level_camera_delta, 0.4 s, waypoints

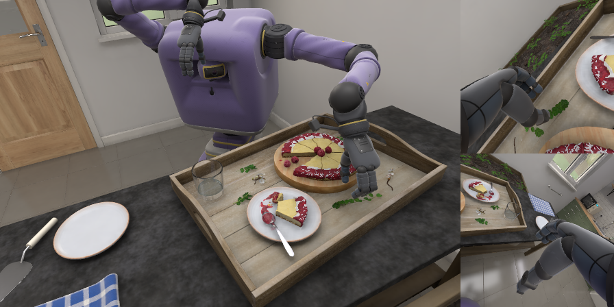R -128 251 857, 0 100 0, -37 0 -93, 83, tips 17 -11 104, 26 92 107, 7 92 107. L 249 446 485, -1 100 0, -27 0 96, 35, tips 17 -15 105, 26 -66 106, 7 -66 106. Camera 522, -5 57 82, 100 8 0

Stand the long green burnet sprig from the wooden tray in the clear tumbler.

R500500500 L496553501499505500501t500500500i500499500m500499500
